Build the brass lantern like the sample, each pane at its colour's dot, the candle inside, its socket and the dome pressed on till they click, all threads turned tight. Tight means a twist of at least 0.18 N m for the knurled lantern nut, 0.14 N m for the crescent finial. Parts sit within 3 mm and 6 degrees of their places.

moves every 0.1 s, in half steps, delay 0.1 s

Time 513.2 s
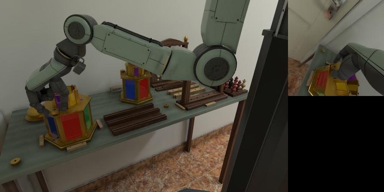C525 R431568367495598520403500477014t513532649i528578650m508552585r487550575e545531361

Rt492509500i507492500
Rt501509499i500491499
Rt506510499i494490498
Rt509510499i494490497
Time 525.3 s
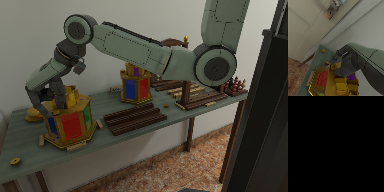C525 R431568367495598520403500477000t504542649i537567650m508552585r487550575e545531361

Rt509506499
Rt510505499i495494497
Rt511505499i495494497
Rt512506498i494494497
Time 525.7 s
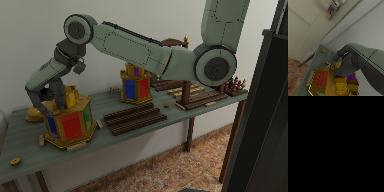C525 R431568367495598520403500477001t506541649i533569650m508552585r487550575e545531361

Rt513507498i494493497
Rt513508498i494492497
Rt511509498i494491497
Rt509510497
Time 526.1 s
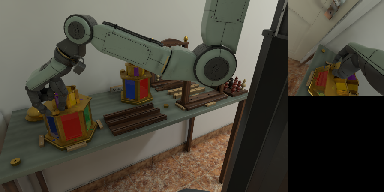C525 R431568367495598520403500477007t514537649i526573651m508552585r487550575e545531361

Rt504499499i497500499
Rt502496500i499503499
Rt501495500i500504499
Rt496497500i504502500
